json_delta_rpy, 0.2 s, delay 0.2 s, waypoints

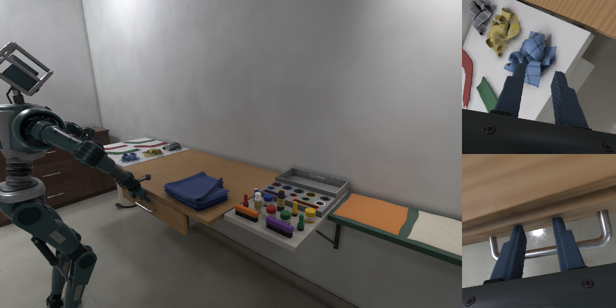R 423 -335 782, 54 21 -81, 1 -97 -25, 30. L 452 282 1003, 79 -18 -58, -61 -29 -74, 29. Base. Camera -163 -1512 1403, 71 64 -29, 67 -74 -1

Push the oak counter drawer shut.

{"right": {"position": {"x": 11.1, "y": 0.4, "z": -0.9}, "rotation": {"roll": 0.3, "pitch": 0.1, "yaw": 0.2}}, "left": {"position": {"x": 0.2, "y": -0.8, "z": 0.1}, "rotation": {"roll": 0.2, "pitch": 0.1, "yaw": -0.1}}, "base": {"forward": -0.2, "left": 0.3, "turn_left": 0.0}}
